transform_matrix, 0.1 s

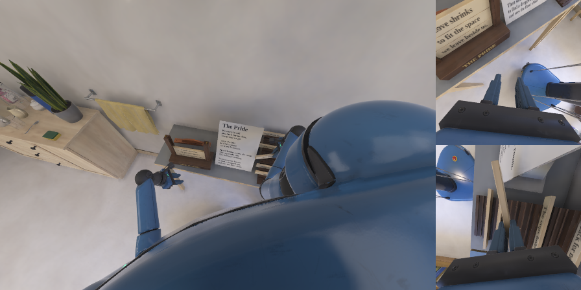R 308 -535 177, 8 17 -98, 93 -36 1, 11. L 440 39 151, 3 -53 -85, -100 -5 0, 32. Base. Camera 91 -33 963, 47 -24 -85, -46 -89 0
right matrix: 0.348 0.934 0.078 0.308 0.919 -0.357 0.168 -0.535 0.184 0.013 -0.983 0.177; gripper: 0.011
left matrix: 0.045 -0.999 0.030 0.440 -0.847 -0.054 -0.529 0.039 0.530 -0.001 -0.848 0.151; gripper: 0.032
base: 0.000 0.000 0.000

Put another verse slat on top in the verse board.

right matrix: 0.371 0.924 0.090 0.331 0.910 -0.381 0.162 -0.491 0.184 0.022 -0.983 0.196; gripper: 0.000
left matrix: 0.045 -0.999 0.030 0.440 -0.846 -0.054 -0.530 0.040 0.531 -0.001 -0.847 0.151
